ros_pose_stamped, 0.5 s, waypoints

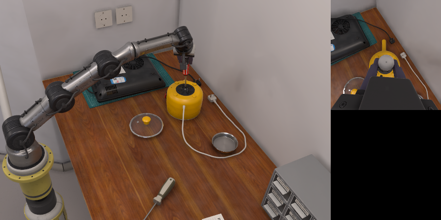R 697 137 1029, 34 44 -83, 82 -57 3, 32. Camera 56 -957 1934, 33 65 -69, 90 -42 3
pose: {position: {x: 0.6970, y: 0.1370, z: 1.0293}, orientation: {x: -0.846, y: -0.446, z: -0.264, w: 0.121}}
gripper: {position: 0.0324}

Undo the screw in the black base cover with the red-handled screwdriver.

pose: {position: {x: 0.6965, y: 0.1382, z: 1.0318}, orientation: {x: -0.945, y: -0.130, z: -0.295, w: 0.049}}
gripper: {position: 0.0000}
